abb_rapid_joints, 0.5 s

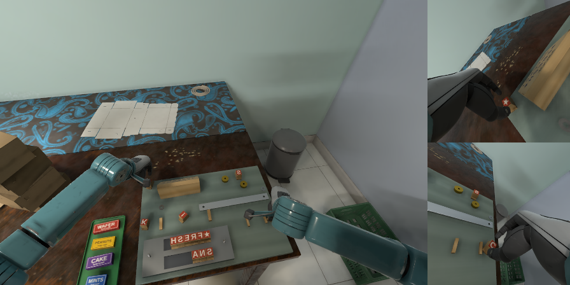R joints 13 42 -48 120 -4 -88 85, 377 -246 818, 1 0 -100, 87 -50 0, 17, tips 15 25 124, 15 69 126, 6 43 73. L joints 42 22 -50 73 26 -52 25, 576 149 810, 0 0 -100, -96 27 0, 20, tips 15 -23 124, 15 -71 125, 6 -43 74. Torso joints 362. Base. Camera 129 -14 1420, 69 -12 -72, -18 -98 0
T_ROB_R: MoveAbsJ [13.1,41.9,-48.2,120.3,-3.9,-87.9,84.9], vmax, fine, tool0;
T_ROB_R: g_MoveTo 16.6;
T_ROB_R: Set_thumb [15.2,24.6,124.5];
T_ROB_R: Set_index [15.3,69.4,125.8];
T_ROB_R: Set_middle [5.9,43.0,73.5];
T_ROB_L: MoveAbsJ [42.2,21.9,-49.8,72.6,26.3,-51.5,24.6], vmax, fine, tool0;
T_ROB_L: g_MoveTo 19.7;
T_ROB_L: Set_thumb [15.1,-22.6,123.9];
T_ROB_L: Set_index [15.3,-71.4,125.3];
T_ROB_L: Set_middle [6.0,-43.3,73.8];
Set_torso [362.4];
Set_base [0.0,0.0,0.0];

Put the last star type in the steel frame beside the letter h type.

T_ROB_R: MoveAbsJ [12.6,38.9,-46.3,117.5,-5.6,-92.1,89.3], vmax, fine, tool0;
T_ROB_R: g_MoveTo 16.5;
T_ROB_R: Set_thumb [15.4,24.7,124.5];
T_ROB_R: Set_index [15.1,69.1,125.7];
T_ROB_R: Set_middle [5.8,43.1,73.8];
T_ROB_L: g_MoveTo 19.8;
T_ROB_L: Set_thumb [15.3,-22.8,123.9];
T_ROB_L: Set_index [15.2,-70.6,125.3];
T_ROB_L: Set_middle [5.8,-43.7,73.6];
Set_base [-0.2,0.0,0.0];
